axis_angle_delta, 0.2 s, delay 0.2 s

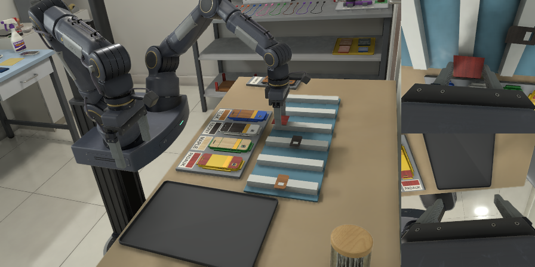R 340 -466 228, 0 0 -100, 1 -100 0, 110. L 574 49 51, 0 0 -100, 1 -100 0, 61. Base. Camera 866 -1118 712, -40 77 -50, 91 38 -14

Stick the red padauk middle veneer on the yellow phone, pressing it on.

right position: 0.0 0.0 0.0
left position: -4.5 -7.7 1.3; rotation: 0.48 0.80 -0.35 0.1; gripper: 5.6
base: 0.0 0.0 0.0
